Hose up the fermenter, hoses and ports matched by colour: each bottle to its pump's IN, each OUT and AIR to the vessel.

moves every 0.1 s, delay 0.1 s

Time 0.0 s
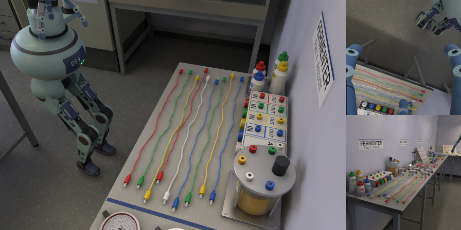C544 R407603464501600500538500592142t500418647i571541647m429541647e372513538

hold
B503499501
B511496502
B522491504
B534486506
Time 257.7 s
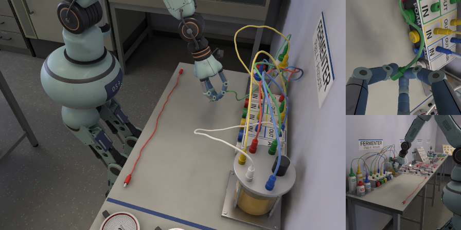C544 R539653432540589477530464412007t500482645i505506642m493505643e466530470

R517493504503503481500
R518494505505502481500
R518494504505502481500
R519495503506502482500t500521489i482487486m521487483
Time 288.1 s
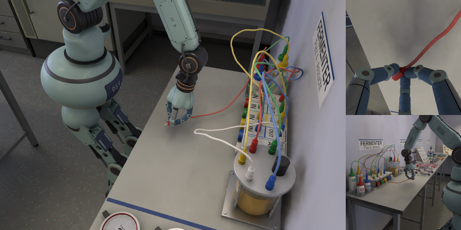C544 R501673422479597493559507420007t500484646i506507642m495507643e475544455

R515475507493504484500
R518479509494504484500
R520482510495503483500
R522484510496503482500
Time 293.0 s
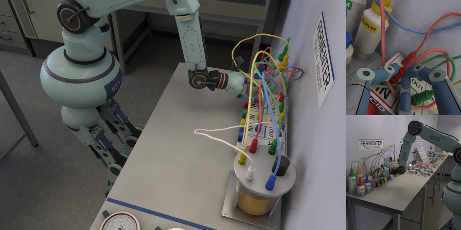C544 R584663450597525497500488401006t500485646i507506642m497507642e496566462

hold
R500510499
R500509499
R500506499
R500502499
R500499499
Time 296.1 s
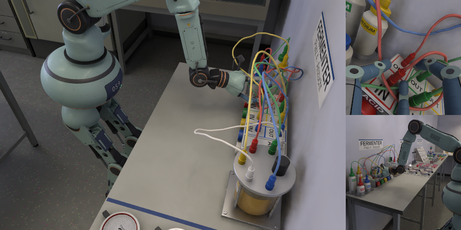C544 R584662450596526497501487401044t500469646i527516647m478514645e495565463

R486496500500500500500t500512496i485492494m513492495
R476492500t500495502i505503502m490504503
R466492499i511506505m486507505
R457493496
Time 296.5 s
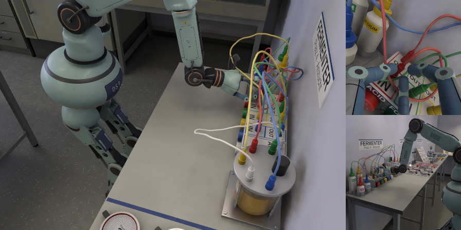C544 R578660450596527497500487401020t500479643i515509642m488508642e493561462

R451493494t500497501
R447492491
R447492487
R448491484
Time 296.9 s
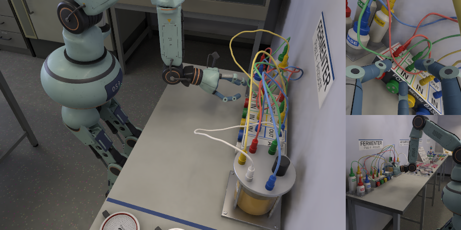C544 R558657447596527497500487401044t500470646i526515647m474515647e486555456

R449490481
R455490481
R462491483
R471493486
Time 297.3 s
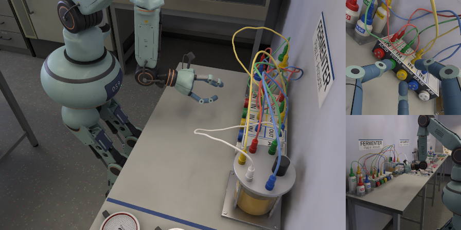C544 R536653440596527497500487401045t500470646i526515647m474515647e476550446

R479494488
R488496493500500499500
R495499497
hold
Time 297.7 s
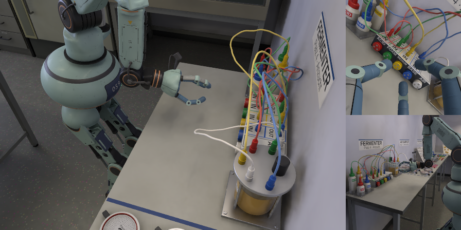C544 R526651435596526497500487401045t500470646i526515647m474515647e469548441

hold
hold
hold
hold
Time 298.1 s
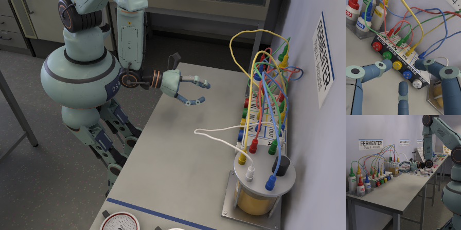C544 R526651435596526497500487401045t500470646i526515647m474515647e469548440

hold
hold
hold
hold
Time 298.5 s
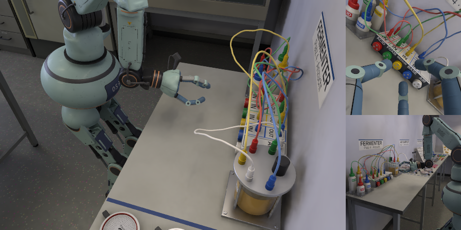C544 R526651435596526497500487401045t500470646i526515647m474515647e469548440

hold
hold
hold
hold
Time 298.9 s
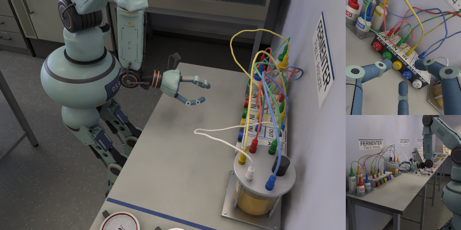C544 R526651435596526497500487401045t500470646i526515647m474515647e469548440

hold
hold
hold
hold
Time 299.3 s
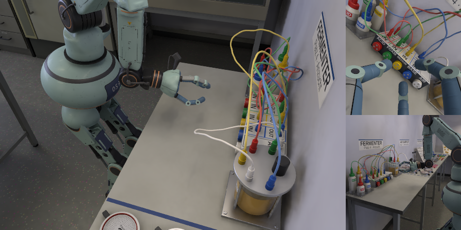C544 R526651435596526497500487401045t500470646i526515647m474515647e469548440

done
